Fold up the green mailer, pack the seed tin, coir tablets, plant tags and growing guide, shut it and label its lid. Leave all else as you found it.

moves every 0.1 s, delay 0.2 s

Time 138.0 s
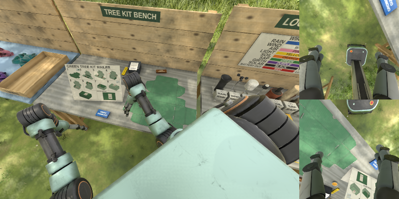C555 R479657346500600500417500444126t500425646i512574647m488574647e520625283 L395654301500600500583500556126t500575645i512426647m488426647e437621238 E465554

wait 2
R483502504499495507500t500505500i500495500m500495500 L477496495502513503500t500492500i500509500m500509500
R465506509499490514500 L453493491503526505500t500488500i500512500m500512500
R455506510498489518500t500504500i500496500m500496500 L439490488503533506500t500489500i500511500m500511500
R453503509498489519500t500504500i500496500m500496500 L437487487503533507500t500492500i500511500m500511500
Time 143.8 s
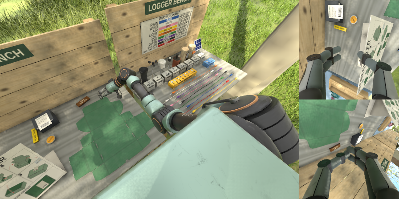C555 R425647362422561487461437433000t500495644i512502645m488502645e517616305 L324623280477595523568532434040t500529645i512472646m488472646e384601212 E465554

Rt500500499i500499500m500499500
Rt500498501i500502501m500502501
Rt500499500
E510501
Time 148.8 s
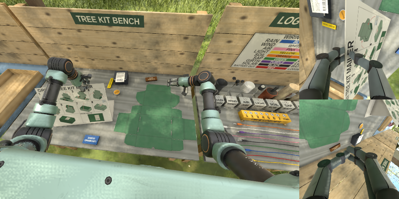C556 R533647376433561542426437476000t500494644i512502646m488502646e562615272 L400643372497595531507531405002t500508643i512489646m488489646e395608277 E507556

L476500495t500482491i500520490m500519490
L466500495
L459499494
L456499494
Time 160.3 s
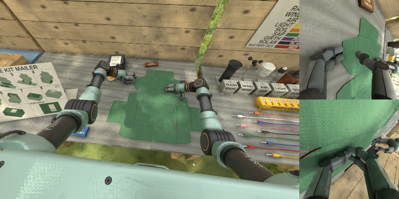C556 R531660378432560542427436475000t500496643i512505646m488502646e561614275 L471657399567568529573432490029t500524645i512477647m488479646e433602305 E507556

L508500499m500496501
L510500499
L509501499
hold
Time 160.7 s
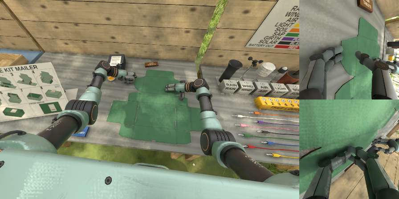C556 R531660378433561542427436475000t500496643i512505646m488502646e561614275 L473656399567568529573432490030t500524645i512477647m488475647e433603304 E507556

Lm500502500
Lm500503500
hold
L506499499m500504501
L506494499m500505501
L508487499
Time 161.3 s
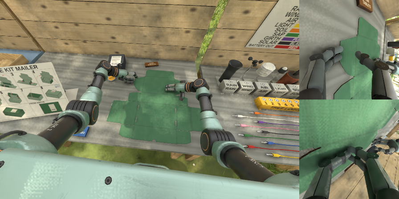C556 R531660378433561542427436475000t500496644i512505646m488502646e561614275 L473656399567568529573433490031t500524645i512477647m488474646e434603304 E507556

R499510497 L511480499m500509499
L516475498m500512498
L521474497m500516497
L526476496m500519496
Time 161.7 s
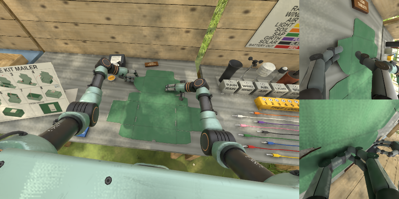C556 R531660377433561542427436475000t500496643i512505646m488502646e561614274 L475650399567569529573433490035t500524645i512477647m488467649e434604303 E507556

L525483495498501497500m500521495
L502496492495504496500m500517496
L471505492493506494500m500502499
L454521493497502491500m500493502
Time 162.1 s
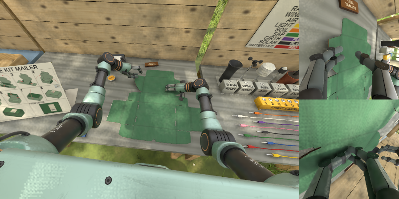C556 R531660377432560542427436475000t500496643i512505646m488502646e561614275 L482642397568568527572432490026t500524645i512477647m488484645e437606302 E507556

Rm500496499 L459531496502497488500m500491502
L476526497502496492500
L492508500501498497500
hold
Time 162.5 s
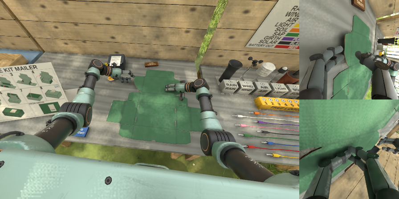C556 R531660377433561542427436475000t500496643i512505646m488502646e561615274 L467651395576560525563423491028t500524645i512477647m488479646e428604302 E507556

R499510497
R499508497 L501501500
R498497497 L505504499501499499500
R498485495498502500500 L510506499
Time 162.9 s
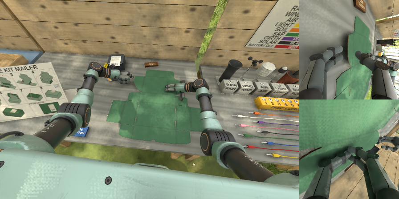C556 R531660377432560542427436475000t500496643i512505646m488502647e561615274 L466651395577559526562422492029t500524645i512477647m488478646e426604302 E507556

R496479487493505504500 L513507498501499498500
R496480477488508507500t500503498m500498498 L514505497t500496500i500504500m500503500
R494489467482512511500t500504498m500497498 L513505496501499499500i500505500m500504500
R492496462479514513500t500505498i500496498m500496498 L512504497t500496500
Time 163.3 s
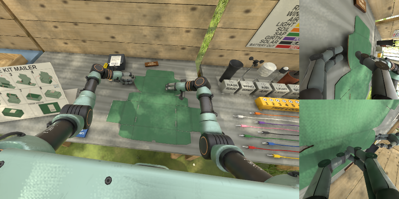C557 R530655373433561541428432483000t500494644i512502646m488501646e560616270 L470654394578557527561421492029t500524645i512477647m488478646e427606299 E507556

R491500461477515515500t500506498i500495498 L512503498501499499500t500495498i500505498m500504499
R492500461476515515500i500495497m500495497 L512502498t500499500i500501500m500501500
R492500460476515515500t500507497i500494497m500494497 L511502498t500496499i500504499m500503500
R492500459476515515500t500501499i500498499m500499499 L510502497t500492497i500507498m500505498
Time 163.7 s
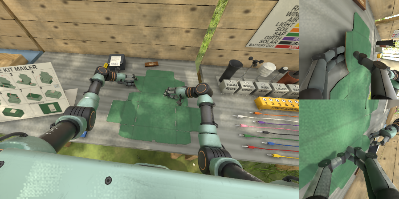C556 R526653358429560537443420519000t500495644i512502646m488502646e558623259 L475656394578556529560420492018t500518644i512482646m488483646e430607299 E507556

R492500459476516515500t500499500i500499500m500500499 L509501497t500484493i500513495m500510496
R492500459476516515500t500499500i500500499m500501500 L507500498t500481490i500516493m500513494
R491500460476515515500i500499499 Lt500486493
R491500460477515515500m500499500 Lt500488495i500513495m500510497
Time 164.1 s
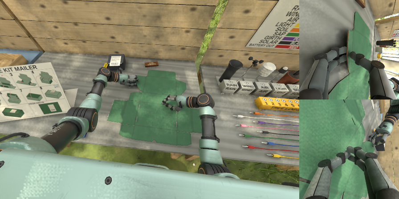C556 R523653342425556535469423556000t500494644i512503646m488502646e556628245 L479657393578556529560420492000t500507640i512490644m488491643e432608298 E507556

R492500460476515515500i500499500m500499500
R492501461477514514500 Li500514495m500511496
R493503466480512512500 Lt500487493i500515494m500512495
R494506473484510510500 Lt500486493
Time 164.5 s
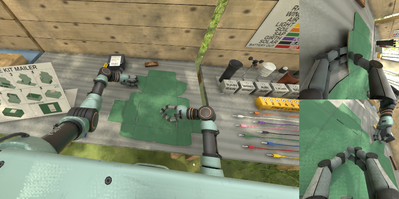C556 R519653326421551534498443582000t500494644i512503646m488503646e553630230 L479657393578556529560420492000t500506641i512491644m488492643e433608298 E507556

R496509482489507507500 Lm500512495
R498513489494504504500
R500516495
R500517497 Lt500485492i500516493m500513494
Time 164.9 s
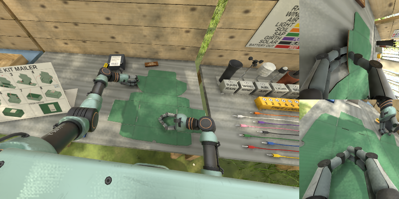C556 R516656317419547534516461591000t500494644i512503646m488503646e552629218 L479657393578556529560420492000t500506641i512491645m488492644e433608298 E507556

R500511499
Rt500501500
hold
Rm500498500
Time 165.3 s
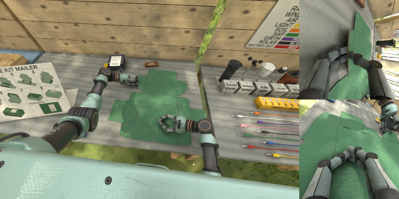C556 R516659317418545535517461590000t500494644i512503646m488503645e552629218 L479657394578555529560420491000t500506641i512491645m488492644e433608299 E507556

hold
R501510499 L501494497503502501500
L500477491511509503500
L499461482520515504500
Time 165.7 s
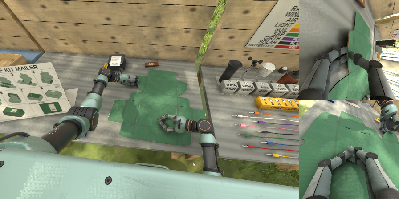C556 R516659317418545535517461590000t500494644i512503646m488503645e552629218 L479657394578555529560420491000t500506641i512491645m488492644e433608300 E507556

L497455474524519505500
L496457469525520505500
L494462466526521504500t500484491m500515493
L494468463526521503500
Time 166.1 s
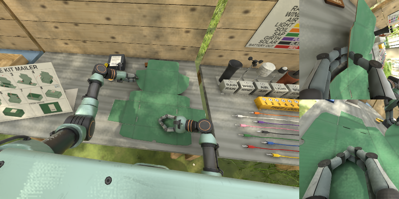C556 R516659317418545535517461591000t500494644i512503646m488503645e552629218 L478642387581552528559431458000t500506642i512492644m488491645e429613292 E507556

L493475462526521504500
L493481461525522504500
L493486463525522504500
L493491466525522504500
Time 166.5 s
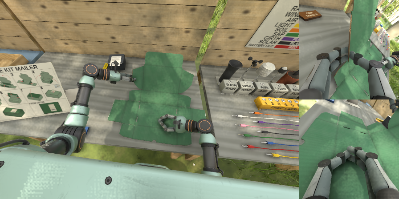C556 R516659317418545535517461591000t500494644i512503646m488503645e552630218 L476630372585547523545457422000t500507642i512492644m488492645e420618283 E507556

L494495468526522504500t500482490i500514494
L495498470526522504500
L496501472525522504500
L496502474525522504500
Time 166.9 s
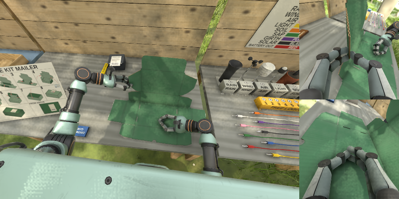C556 R516659317418545535517461590000t500494644i512503646m488503645e553630218 L473626358589544514520491402000t500507643i512492644m488494644e411619275 E507556

L498504477525522504500m500511494
L499505477525523503500t500480488m500510495
L501507477525523502500
R501510499498500499500 L502508478525523501500
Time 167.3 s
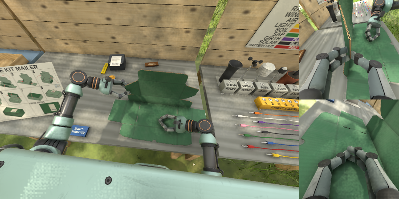C556 R516659317418546535517461590000t500494644i512503646m488503645e553630218 L470627348589545503490527404000t500508643i512491644m488495644e406618270 E507556

R500510498 L503509476525523501500
L503510475524522500500
L504509477521519499500
L506507483515514499500
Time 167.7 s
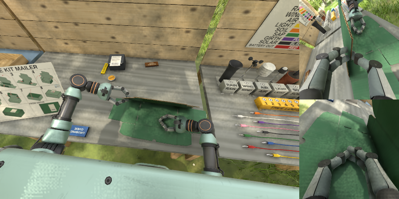C556 R517659317419546536518461590000t500495644i512503646m488504645e553629218 L469632338588546491463557427000t500508643i512491644m488495644e404619266 E507556

hold
L507499498500502499500
L506497505494497500500i500513494
L506494511488492500500
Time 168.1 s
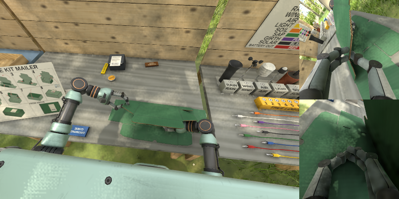C556 R517659317419546536518461590000t500494644i512503646m488503645e553630218 L468634333587547486453569445000t500507643i512493645m488493643e404619264 E507556

L506492519481487501500
L506490525476484501500
L506490528473482502500i500512495m500514494
L506491530471481502500
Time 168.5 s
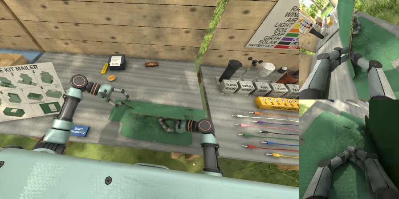C556 R517659317419546536518461590000t500495644i512503646m488504645e553630218 L469631338588546488460557428000t500507642i512493645m488492644e405619267 E507556

L506492532470481502500
L507494532471482502500
L507497533470482503500
R499509500 L507500534470483503500
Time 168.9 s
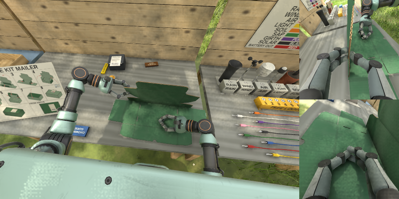C556 R517659317419546536518461590000t500495644i512503646m488504645e553630218 L470627349589545492480523405000t500506642i512493645m488492645e409618276 E507556

R499506500 L507502536469483502500
R499500500 L507505535470484502500
R499488499 L507509535470485502500
R499479499 L507512534470485502500
